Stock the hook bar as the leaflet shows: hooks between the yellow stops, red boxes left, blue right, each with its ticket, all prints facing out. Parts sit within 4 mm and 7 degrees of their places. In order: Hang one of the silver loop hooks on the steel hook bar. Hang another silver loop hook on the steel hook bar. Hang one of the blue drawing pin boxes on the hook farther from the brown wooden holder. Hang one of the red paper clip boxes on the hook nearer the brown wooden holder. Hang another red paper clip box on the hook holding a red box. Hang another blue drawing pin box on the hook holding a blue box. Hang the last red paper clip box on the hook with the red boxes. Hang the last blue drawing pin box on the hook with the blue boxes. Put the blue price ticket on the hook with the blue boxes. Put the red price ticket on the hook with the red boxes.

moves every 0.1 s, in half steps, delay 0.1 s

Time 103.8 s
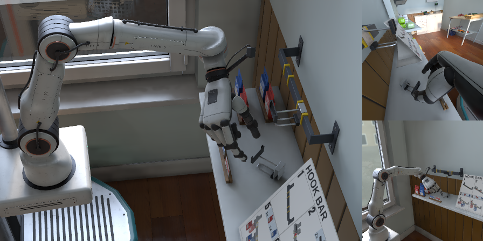C546 R545795512555577468453498412047t522519676i521613678m509562605r486558593l470555584e421732547

R502508528500522497500
R503506518502514499500
hold
hold
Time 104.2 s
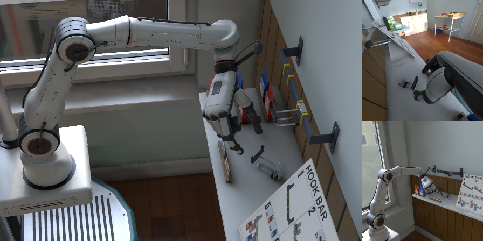C546 R545797518551576459438499421047t522519676i521613678m509562605r486558593l470555584e430736550

R497500500
hold
hold
hold
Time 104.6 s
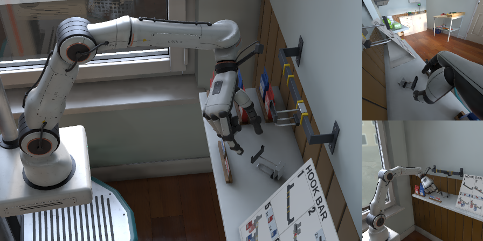C546 R545797518550576460438499421047t522519676i521613678m509562605r486558593l470555584e430736550

hold
R505508489
R513518481
R517524479501498502500
R515524482
R513522484
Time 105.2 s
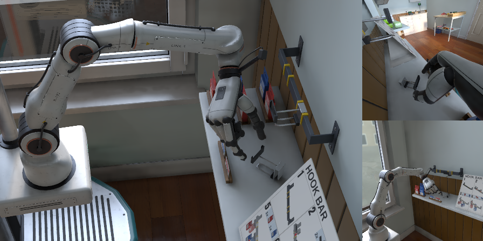C546 R548801515550577460439499421047t522519676i521613678m509562605r486558593l470555584e433737550

R511520488
R505510494
hold
hold
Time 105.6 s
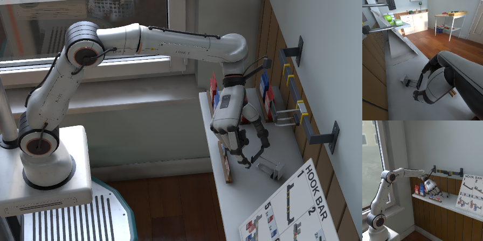C546 R550805512550577460439499421047t522519676i521613678m509562605r486558593l470555584e435738549

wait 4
Rt500507500i500494500
Rt500512500i500489500
Rt500513500i500488500
Rt500503500i500496500
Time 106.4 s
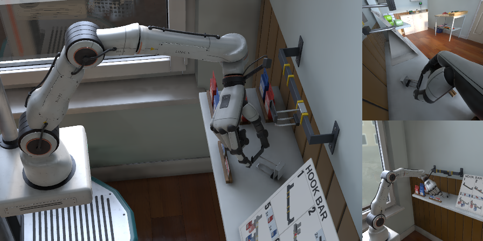C546 R550805512550577461439499421039t522525676i521608678m509562605r486558593l470555584e435738549

Rt501513498i502486497m500500497r500500497l501501498
R499500498t502526494i503473493m500500495r500500496l501501496
Rt503535491i504466490r500500496
Rm500500495r500500496l501501496
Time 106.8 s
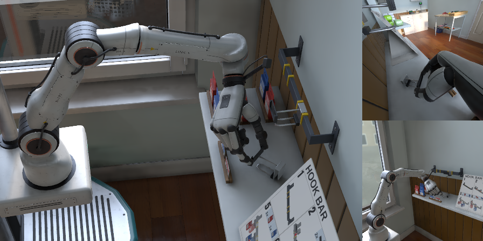C546 R550805512550577461439499421031t522530676i522602678m509562602r486558591l470556582e435738549

R497486500t503536490i504465490m500500496r500500496l501501497
R494466499m500500496r500501496l501501497
R491446504499494498500m500500496r500501496l500501497
R485432513499484498500i505466490m500500496r499501496l500501497
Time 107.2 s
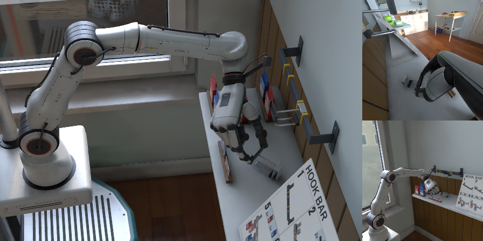C546 R550802512550577461439499421030t522531676i521602677m509562597r486558586l470557578e434738549

R480426521498474497500t502534491i505467491m500500496r499501496l500501497
R479424522498468494500t502532492i505468492m500501496r499501496l500501497
R478428525498466494500t502531492i505469492l500501498
R477428526499466496500t503530492i505470492m500502497r500502498
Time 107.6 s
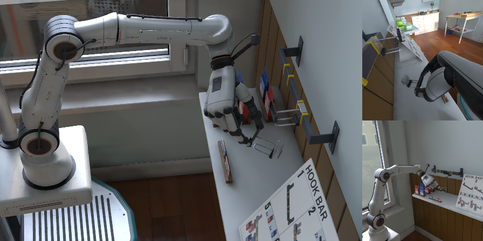C546 R547787517558575469454499411030t521531676i520602678m509562592r486559582l470559574e420731548

R477426526499466496500t502529493i504471493
R478426525498466494500t502528493i504472493r500502499l500500499
R480426524498466494500
R480426524499466496500
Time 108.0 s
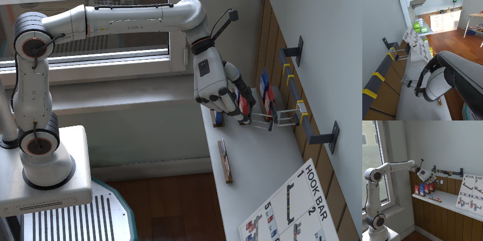C546 R543771523567573485479499402031t521531676i521602678m509564589r486561580l469559573e402727544

R482424523501466494500
R486420522501468494500
R497416519499474496500
R513418515499484496500
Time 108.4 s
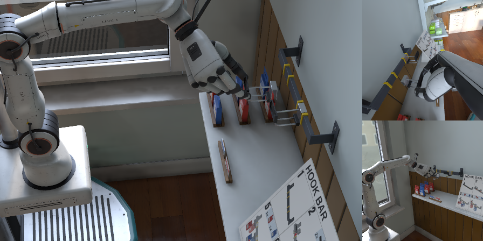C546 R540754530571570503504500400031t521531676i522602678m509564589r486561579l469559572e389726542

R523432508t503529493i503471492
R524446503500498500500
R516466501
R506486498
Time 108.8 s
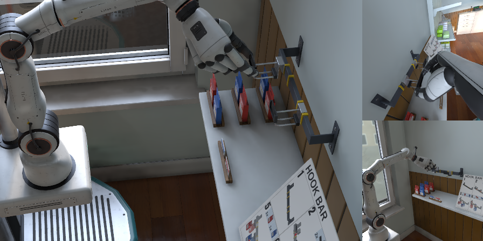C546 R544739532571570508512499401031t521531676i521602678m509564589r486561579l469559572e393726542

hold
R499498498500500497500
R497498500500500497500
hold
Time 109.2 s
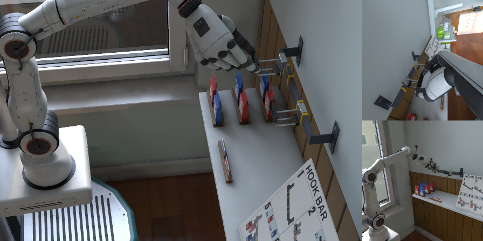C546 R545738532571570508512499401031t521531676i521602678m509564589r486561579l469559572e394726543

hold
hold
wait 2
R508498501501502502500
R519498503502504503500
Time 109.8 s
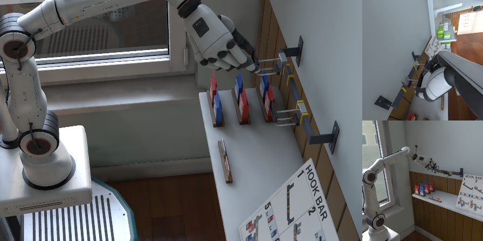C546 R545737532572569508512499401031t521531676i521602678m509564589r486561579l469559572e394726542

R521502502
R516504501
R510506500
R510506500
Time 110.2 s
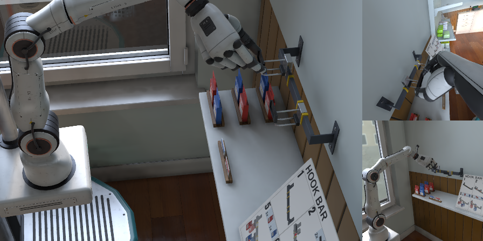C546 R549738533571571507510500401031t521531676i521602678m509564589r486561579l469559572e399727543

R504508499
R500510500
hold
hold
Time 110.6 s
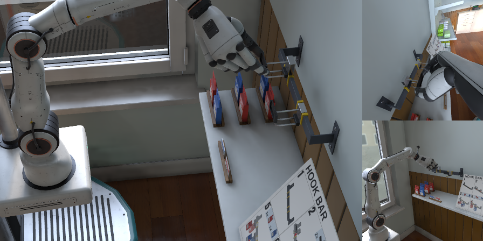C546 R550740533571570507510500401031t521531676i521602678m509564589r486561579l469559572e400727544

R499498498
hold
hold
hold
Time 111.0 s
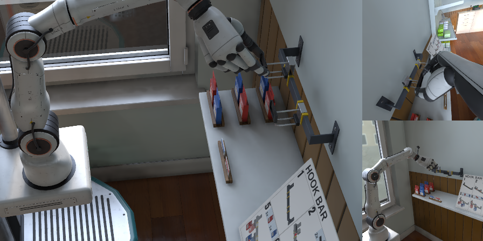C546 R551741533571570507510500401031t521531676i521602678m509564589r486561579l469559572e400727544

hold
R497506500
R497514500
R499522498
R499526498
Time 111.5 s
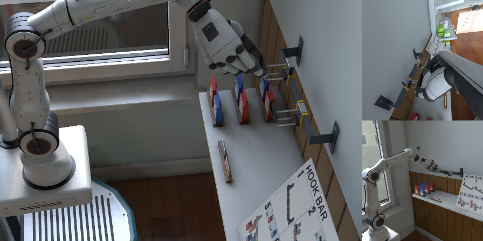C546 R550743533571570507510500401031t521531676i521602678m509564589r486561579l469559572e399727543

R497526500
R497522500
R497516500
R497510500
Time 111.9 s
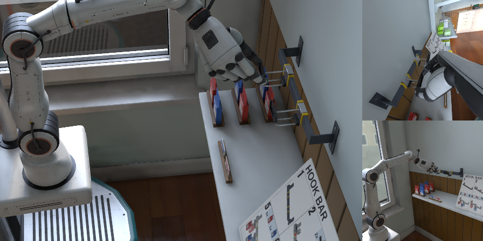C546 R550749533571570507510500401031t521531676i521602678m509564589r486561579l469559572e398727543

R499504498
hold
R499500498
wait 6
Rt502515497i502486497
Rt500501500i500499500
Rt500499500i500501500
Rt500499500i500501500
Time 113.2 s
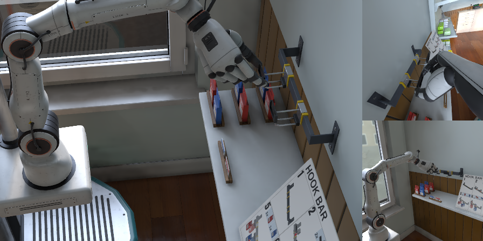C546 R550750533571570507510500401034t521529677i521604678m509564589r486561579l469559572e398727543

Rt500499500i500502500
Rt500498500i500502500
R500500500t500493500i500507500m500498506r500497504l501498504
Ri500505500m500497510r500496505l501498505
Rt500496500i500503500m500498512r500497509l501498509
Rm500500509r500499506l501499506
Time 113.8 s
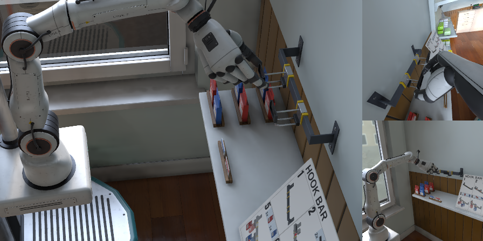C546 R550750533571570507510500401042t521523676i521610678m509562594r486558583l469557575e398727543

R486498498t500501500m500501506l500500504
R465500495m500500504r500500503l500500502
R445510505500500497500r500500503l500500502
R433530520501500494500r500500503l501500502
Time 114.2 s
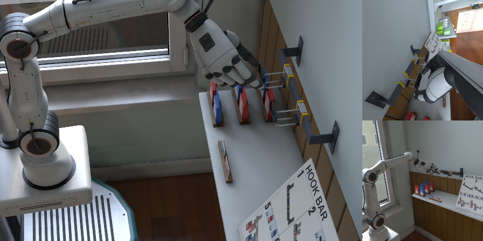C546 R547750533571570507510500401043t521522676i521610678m509562604r486557589l469557581e394726543

R432550535500500493500r500500503l501500502
R436564545500500493500l501499501
R441574548501500492500l500499501
R446582545501498492500l500499501
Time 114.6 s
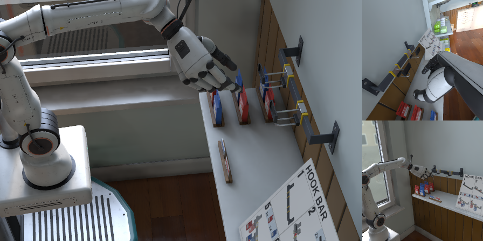C546 R533760540575566507510499401042t521523676i521610678m509561605r486557593l470556584e379727538

R449588543501498494500
R453592538502500496500
R460588533502500496500
R463584531502498496500
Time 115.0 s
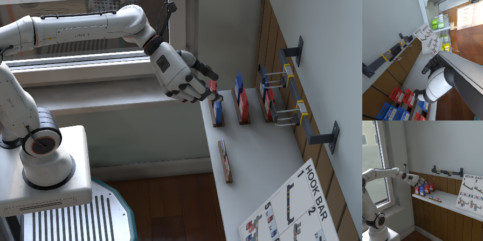C546 R521778549579560508511499401042t521523676i521610678m509561605r486557594l470555585e371729533

R468572527500498497500
R478552520500498497500
R486534512
R493516505
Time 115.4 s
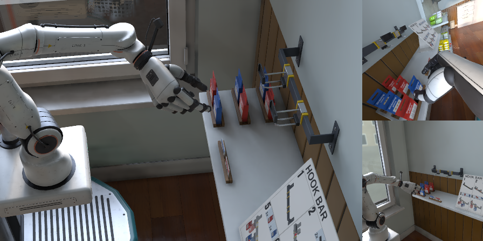C546 R514793555582557509511499401042t521523676i521610678m509561605r486557594l470555585e372729530

hold
hold
hold
hold
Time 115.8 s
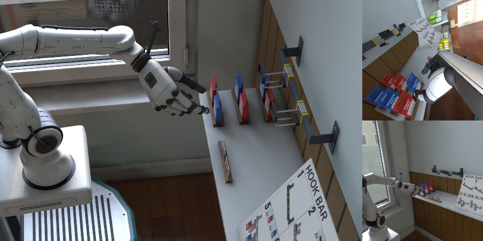C546 R514796556582557509512499401042t521523676i521610678m509561605r486557594l470555585e372729530

hold
hold
R512508496
R525516494
R533520494
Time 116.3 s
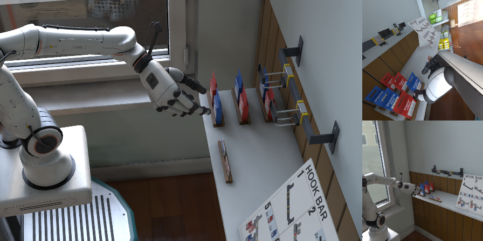C546 R515797555581557509512499401042t521523676i521610678m509561605r486557594l470555585e373729531

R530518498
R527518501
R523516501
R513508501
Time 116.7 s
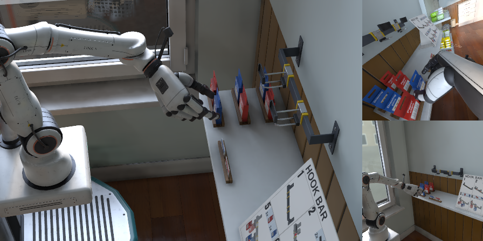C546 R522801555581557509512500401042t521523676i521610678m509561605r486557594l470555585e379727535

hold
R500498500
R500500500
hold
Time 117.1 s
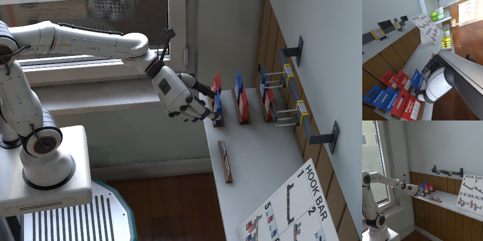C546 R523802555581557509512499401042t521523676i521610678m509561605r486557594l470555585e381727537

hold
hold
Rt500506500i500495500
Rt500512500i500489500
Rt501504500i501497500l501500499
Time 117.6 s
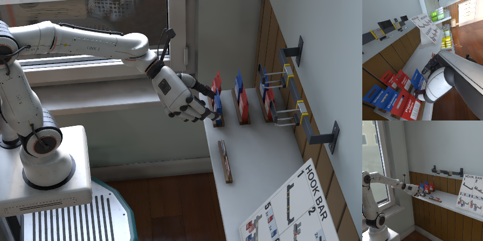C546 R523802555581557509512499401038t521525677i521608678m509561605r486557594l470555585e381727537

Rt501509499i501492499m500500497r500500497l501501497
Rt501503499i501495499m500501500r500500499l500500499
Rt501510498i501489498m500500497r500501497l500501497
Rt501516497i501483497m500500495r500500496l500500496
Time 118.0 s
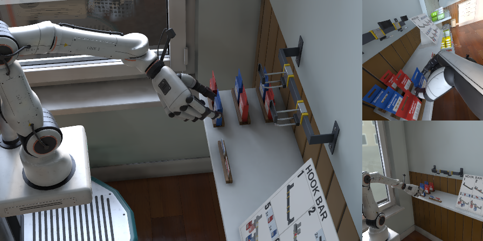C546 R523802555581557509512499401031t521530676i522603678m509562604r486557592l470556583e381727537

Rm500500495l501501496
R499486498t501516497m500500495r500500496l501501497
R499464498t501517497i502484497m500500496r500501496l501501497
R494438499m500500496r500501496l501501497
